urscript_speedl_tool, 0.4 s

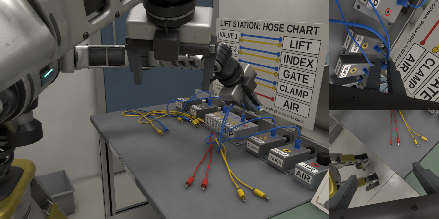R 12 113 472, 4 85 52, 99 5 -16, 100. L 262 275 822, 62 73 31, 51 -66 55, 12. Base. Camera 431, 0 33 94, 100 0 0

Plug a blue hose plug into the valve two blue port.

speedl(in_tool([0.000, 0.000, 0.000, 0.00, 0.00, 0.00]), a=5) # right
rq_move(23) # right
speedl(in_tool([0.171, 0.081, 0.040, -0.17, -0.11, 1.96]), a=5) # left
rq_move(255) # left
set_base([0.000, 0.000, 0.000])
